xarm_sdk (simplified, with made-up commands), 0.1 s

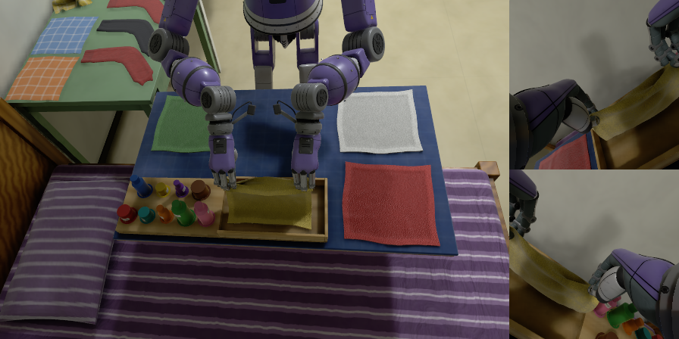R 622 -98 153, 21 1 -98, 98 5 21, 1, tips 16 43 122, 20 60 126, 4 58 125, -12 52 122. L 618 85 150, 20 -1 -98, -98 5 -20, 0, tips 15 -44 122, 18 -60 126, 4 -57 124, -12 -53 121. Base. Camera 1073 119 992, -50 -16 -85, -9 99 -13
right.set_servo_cartesian([621.8, -98.1, 152.8, 168.0, 0.0, 93.0])
right.set_gripper_position(6)
right.move_thumb(16.1, 43.4, 121.9)
right.move_index(19.7, 60.0, 126.1)
right.move_middle(3.9, 58.0, 124.8)
right.move_ring(-12.5, 52.3, 121.8)
left.set_servo_cartesian([618.5, 84.9, 150.2, -168.7, 0.1, -92.8])
left.set_gripper_position(0)
left.move_thumb(15.0, -44.0, 121.6)
left.move_index(18.1, -60.1, 125.5)
left.move_middle(4.2, -57.3, 124.1)
left.move_ring(-12.4, -53.3, 121.2)
base.move(0.0, 0.0, 0.0)

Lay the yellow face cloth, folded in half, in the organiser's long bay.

right.set_servo_cartesian([612.3, -98.1, 140.4, 168.7, -0.1, 92.9])
right.set_gripper_position(0)
right.move_thumb(18.9, 67.3, 109.5)
right.move_index(20.0, 39.2, 117.6)
right.move_middle(4.7, 49.7, 120.7)
right.move_ring(-12.5, 52.7, 121.8)
left.set_servo_cartesian([610.4, 85.1, 138.8, -169.3, 0.1, -92.8])
left.move_thumb(19.3, -66.4, 110.4)
left.move_index(19.7, -40.4, 117.7)
left.move_middle(4.2, -51.1, 120.8)
left.move_ring(-12.4, -54.0, 121.3)
